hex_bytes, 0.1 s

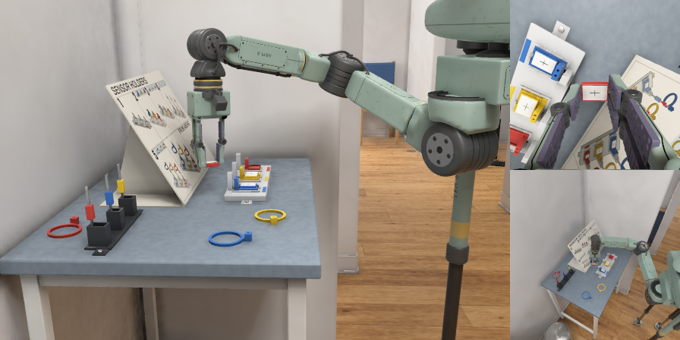R -107 274 1134, -1 100 -5, -91 -3 -42, 33. Base. Camera 369, -1 26 97, 100 2 0

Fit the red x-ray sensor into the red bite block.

7636D77CD80381B660C5B800800800
